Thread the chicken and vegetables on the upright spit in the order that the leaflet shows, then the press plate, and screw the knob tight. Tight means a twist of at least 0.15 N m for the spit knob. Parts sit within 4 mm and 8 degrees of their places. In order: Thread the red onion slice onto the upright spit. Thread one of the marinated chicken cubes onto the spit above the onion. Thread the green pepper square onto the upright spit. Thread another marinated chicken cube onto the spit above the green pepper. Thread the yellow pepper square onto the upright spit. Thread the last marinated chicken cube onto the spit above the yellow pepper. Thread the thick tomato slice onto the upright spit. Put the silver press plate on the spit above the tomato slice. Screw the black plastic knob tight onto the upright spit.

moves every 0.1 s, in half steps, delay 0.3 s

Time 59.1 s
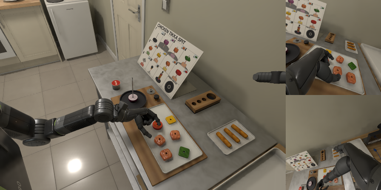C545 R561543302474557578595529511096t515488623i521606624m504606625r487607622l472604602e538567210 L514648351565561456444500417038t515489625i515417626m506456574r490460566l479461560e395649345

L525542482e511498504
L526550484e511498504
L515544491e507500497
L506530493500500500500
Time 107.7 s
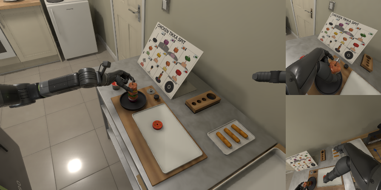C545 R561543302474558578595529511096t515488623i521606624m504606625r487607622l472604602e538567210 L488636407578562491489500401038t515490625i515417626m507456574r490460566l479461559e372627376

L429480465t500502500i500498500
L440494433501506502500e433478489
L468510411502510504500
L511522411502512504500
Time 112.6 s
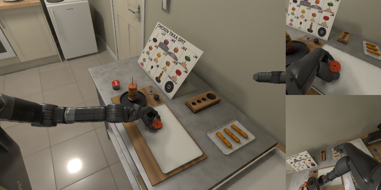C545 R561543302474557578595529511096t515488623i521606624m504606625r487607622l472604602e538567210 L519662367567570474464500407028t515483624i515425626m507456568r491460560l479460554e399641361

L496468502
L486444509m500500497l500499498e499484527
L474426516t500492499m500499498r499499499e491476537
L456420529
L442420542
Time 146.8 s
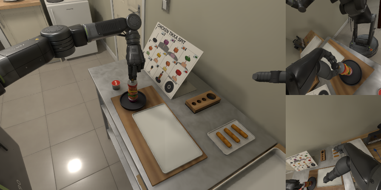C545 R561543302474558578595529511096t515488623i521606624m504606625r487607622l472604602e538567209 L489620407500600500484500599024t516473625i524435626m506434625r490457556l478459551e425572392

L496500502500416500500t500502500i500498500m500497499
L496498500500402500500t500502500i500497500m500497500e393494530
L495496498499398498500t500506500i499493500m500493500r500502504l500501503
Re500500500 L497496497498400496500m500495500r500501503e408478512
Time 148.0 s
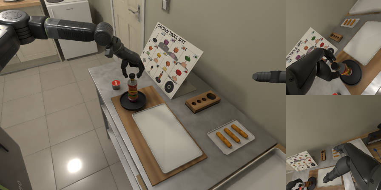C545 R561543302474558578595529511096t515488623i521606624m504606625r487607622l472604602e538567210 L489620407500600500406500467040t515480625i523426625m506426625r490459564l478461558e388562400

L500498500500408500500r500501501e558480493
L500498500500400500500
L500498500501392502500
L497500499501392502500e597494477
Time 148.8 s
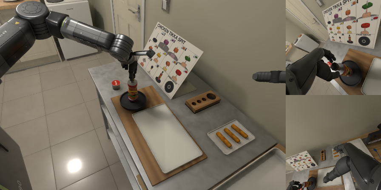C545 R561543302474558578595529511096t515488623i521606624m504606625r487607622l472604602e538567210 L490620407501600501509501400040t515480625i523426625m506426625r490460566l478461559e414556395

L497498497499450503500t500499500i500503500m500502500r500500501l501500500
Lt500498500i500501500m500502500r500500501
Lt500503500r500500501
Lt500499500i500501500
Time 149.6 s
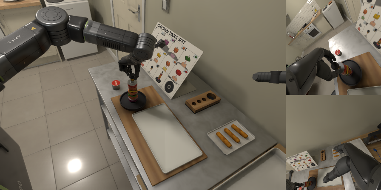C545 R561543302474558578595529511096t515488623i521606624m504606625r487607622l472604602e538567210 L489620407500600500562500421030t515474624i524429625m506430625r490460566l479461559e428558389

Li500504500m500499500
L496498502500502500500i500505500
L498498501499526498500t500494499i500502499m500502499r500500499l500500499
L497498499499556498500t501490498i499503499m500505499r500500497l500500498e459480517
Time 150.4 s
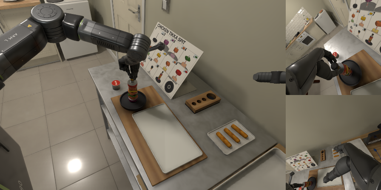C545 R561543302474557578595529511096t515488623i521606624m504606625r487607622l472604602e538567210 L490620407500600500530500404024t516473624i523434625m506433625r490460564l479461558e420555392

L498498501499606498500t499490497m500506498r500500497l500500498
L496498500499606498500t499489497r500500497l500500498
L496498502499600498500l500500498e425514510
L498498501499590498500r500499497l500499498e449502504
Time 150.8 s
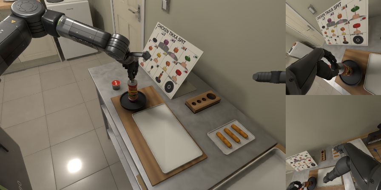C545 R561543302474557578595529511096t515488623i521606624m504606625r487607622l472604602e538567210 L490621407500600500446500416024t516473624i524435625m506434625r490460560l479460555e402555398

L498498501499584498500l500499498
L498498501499576498500
L498498501500574500500
L499496503500574500500r499499499l500499499
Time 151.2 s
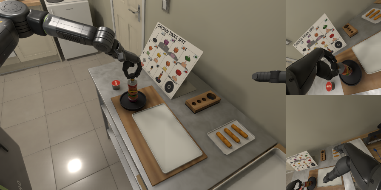C545 R560543302474558578595529511096t515488623i521606624m504606625r487607622l472604602e538567210 L489621407500600500409500459023t516473624i524435625m507434625r490459557l479460552e390557399

L499496503500576500500e516556506
L499498503497578499500
L499498503497586499500r500498499
L498498501500594500500
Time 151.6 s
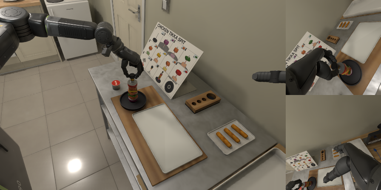C545 R561543302474558578595529511096t515488623i521606624m504606625r487607622l472604602e538567210 L489620407500600501401499513023t516473624i524435625m507434625r490459556l478459551e390564400

L500498500500602500500
L500498500498604501500
L500498500498596501500
L499498498499584503500t497490497
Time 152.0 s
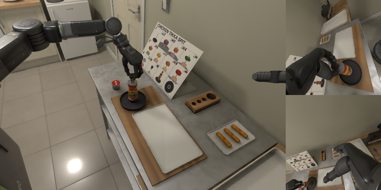C545 R561543302474558578595529510096t515488623i521606624m504606625r487607622l472604602e538567210 L489620407501600501431500572023t517472624i524435625m507434625r490457556l478458551e403572399

L499496498499556503500
hold
hold
hold
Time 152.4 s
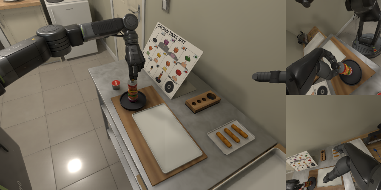C545 R561543302474558577595529511096t515488623i521606624m504606625r487607622l472604602e538567210 L489620407501600500482500598023t517472624i524434625m507434625r490457556l478458551e424573392

L499498498500498500500t497491498e502492499
L499498498500492500500t499496499i500502499m500502499
L499498498501466502500t501500500i500499500m500499500
L499498498500438500500t501501500
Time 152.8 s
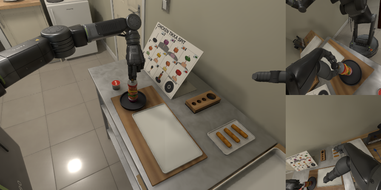C545 R560543302474558578595529511096t515488623i521606624m504606625r487607622l472604602e538567210 L489621407501600500484500599023t516472624i524434625m507434625r490457556l478458551e425572392

L497498499500414500500t500501500i500498500m500498500
L496498500500402500500t500502500i500498500m500497500e388492530
L497496497499398498500t500504500i500496500m500496500
L497496497499398498500t500505500i499494500m500495500r500502504l500501504
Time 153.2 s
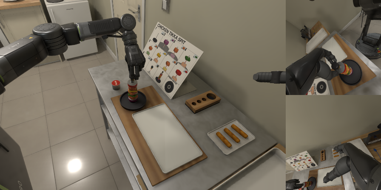C545 R561543302474558578595529511096t515488623i521606624m504606625r487607622l472604602e538567210 L490621407499600501440499580028t516474624i525432625m507432625r490457556l478458551e410572397

L498496496498406496500t499504500l500501503e436468505
L499498498498416496500r500502507l501502506
L499498498499422498500l500501503
L499500498500422500500r500500504l500500503
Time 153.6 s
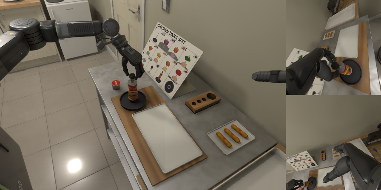C545 R560543302474558578595529511096t515488623i521606624m504606625r487607622l472604602e538567210 L489621407499600501404499529037t516479624i524427625m507427625r490459559l478459554e392568400

L499496498499424498500t500501500r500500502l500500502e500464496
L499496498499422498500r500500502
L499498498500420500500r500500502e529474495
L499498498500414500500l501500501
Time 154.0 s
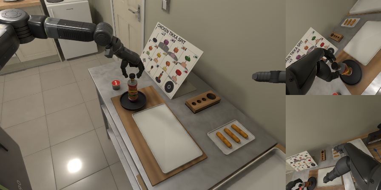C545 R561543302474558578595529511096t515488623i521606624m504606625r487607622l472604602e538567210 L489621407500600500404500473039t515480624i524426625m507426625r490459564l478460558e388561400

L499498498500406500500e560480492
L499498498500400500500
L500498500500396500500e591486482
L500498500500394500500
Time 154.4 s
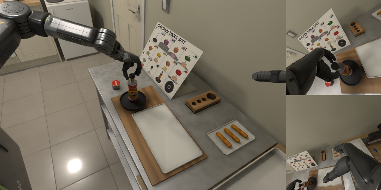C545 R560543302474558578595529511096t515488623i521606624m504606625r487607622l472604602e538567210 L489621407501600500438500422039t515480624i524426625m507426625r490459566l479461559e396556398

L497498499499392503500
L497500497499392503500t500498500i500502500m500502500e595508467
L497498497498404501500t500497500m500501500
L497500497498420501500t500493499i500504499m499503499r500500498l500500499
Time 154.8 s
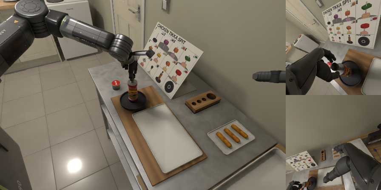C545 R561543302474558578595529511096t515488623i521606624m504606625r487607622l472604602e538567210 L490620407501600500509500400039t515480624i524426625m507426625r490459566l479461559e415555394

L497500497498452501500t500501500i500501500m499500500r500501500l500500501
Lt500497500i500502500m500502500l500501500
Lt500501501i500500501m500500501r500500501l500500501
Lt500497500i500501500m500501500
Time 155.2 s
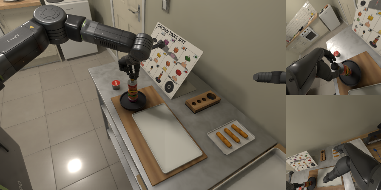C545 R561543302474558578595529511096t515488623i521606624m504606625r487607622l472604602e538567210 L490620407501600500561500421032t515476624i524429625m506429625r490460565l479461559e427558389

Lt499500500i500501500m500501500
Lt500495500i500506500m500505500
Lt500496500i500505500
Lt500496500i500505500m500505500
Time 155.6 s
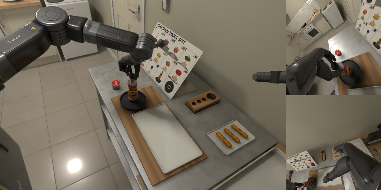C545 R561543302474558578595529511096t515488623i521606624m504606625r487607622l472604602e538567210 L490620407501600500562500421031t515475624i524430625m506429625r490460566l479461560e428558389

Lt500499500i500502500m500501500
Lt500495499i500503499m500502499r500500499l500500499
Lt501490497i499505498m500504498r500500497l501500497
L497498499500502500500t501488497i499506498m500505498
L496498500500526500500i499506498m500506498r500500497
L496498500500556500500r500500497l501500498e461482516
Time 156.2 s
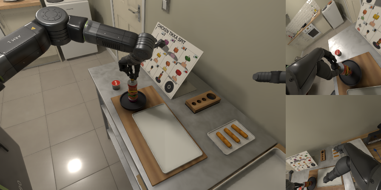C545 R561543302474558578595529511096t515488623i521606624m504606625r487607622l472604602e538567210 L490620407501600500561500421025t515473624i524434626m506433625r490460565l478461559e428558389

L496498502500582500500l500500498
L496498502500598500500i499506499r500500497l500500498
L496498502500604500500r500500497l500500498e412494530
L498498501500606500500
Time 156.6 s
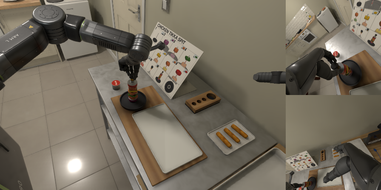C545 R561543302474557578595529511096t515488623i521606624m504606625r487607622l472604602e538567210 L490621407500600500529500404023t515472624i524434625m506434625r490460561l479461556e420555392

L498498501499604498500r500499497l500499498
L498498501499606498500e413514516
L498498501501598497500
L498498501501592497500m500504499r499499499l500499499e449504504
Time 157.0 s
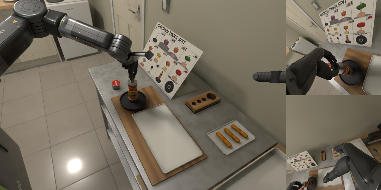C545 R561543302474558578595529511096t515488623i521606624m504606625r487607622l472604602e538567210 L490621407499600500455500411023t516473624i524435625m506434625r490460558l479460553e401556398

L498498501499584498500
L498498501499578498500
L498498501500574500500t499488497r500498499l500499499
L498498501500574500500
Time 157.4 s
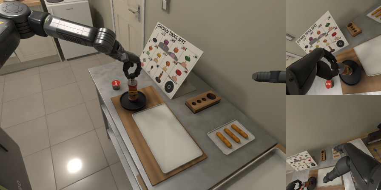C545 R560543302474558578595529511096t515488623i521606624m504606625r487607622l472604602e538567210 L489621407500600501412500453023t516473624i524435625m506434625r490459557l478459552e390557399

L500498500500576500500e516554506
L500498500498580501500
L498498501498586501500
L498498501498594501500
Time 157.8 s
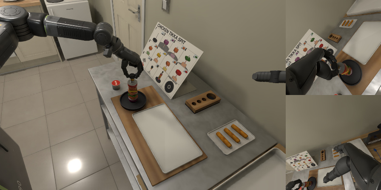C545 R561543302474558578595529511096t515488623i521606624m504606625r487607622l472604602e538567210 L489621407500600501400500506023t516473624i524435625m506434625r490457556l478458551e389564400

L500498500498600501500
L500498500498604501500
L499498498498598501500
L499498498500586500500
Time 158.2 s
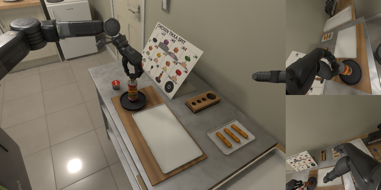C545 R561543302474558578595529510096t515488623i521606624m504606625r487607622l472604602e538567210 L489621407500600501424499565023t516472624i524434626m506434625r490457556l478458551e403571399

L498498496500556500500
L498498496499524503500
hold
hold
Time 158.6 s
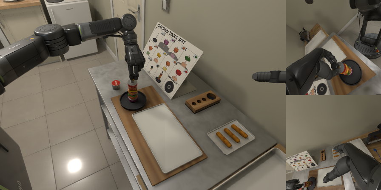C545 R561543302474558577595529511096t515488623i521606624m504606625r487607622l472604602e538567210 L489621407501600500479500598023t516472624i524434626m506434625r490457556l478458551e423573393

L498498496500498500500t498490497
L499498498500492500500t499496499i500503499m500502499
L499498498500468500500t501500500i500499500m500499500e459496517
L499498498500440500500t500501500
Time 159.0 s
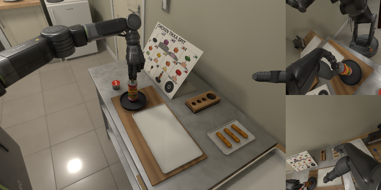C545 R560543302474558578595529511096t515488623i521606624m504606625r487607622l472604602e538567210 L489621407500600500484500599023t516472624i524434626m506434625r490457556l478458551e424572392

L497498499500414500500t500501500i500498500m500498500
L496500500500402500500t500501500i500497500m500497500e388494530
L495498498499398498500t501503500i500496500m500496500
L497496497499398498500t500506500i500494500m500495500r500502504l501502503
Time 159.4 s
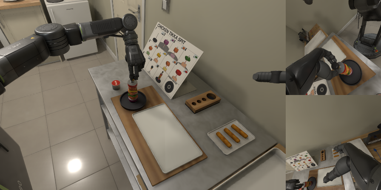C545 R561543302474557578595529511096t515488623i521606624m504606625r487607622l472604602e538567210 L490621407500600501455499589027t515475625i524433626m506433625r490457556l478458551e411572397

L498496496499406498500t500505500m500496500l501503504e434466504
L499496498499416498500r500502507l500501504
L500498500499422498500t500501500r500500504l500501502
L499500498499424498500r500500502l500500502
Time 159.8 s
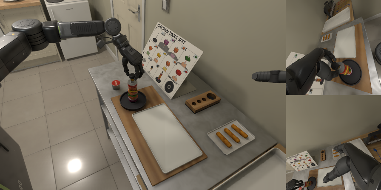C545 R560543302474558578595529511096t515488623i521606624m504606625r487607622l472604602e538567210 L489621407499600500404499529038t515479624i524427626m506427625r490459559l478460553e392568400

L499496498501424497500r500500502e500464496
L497496499500422500500r500500502l500500502
L497496499500418500500r500500502
L499498498500416500500r500500502l501500502e544480495
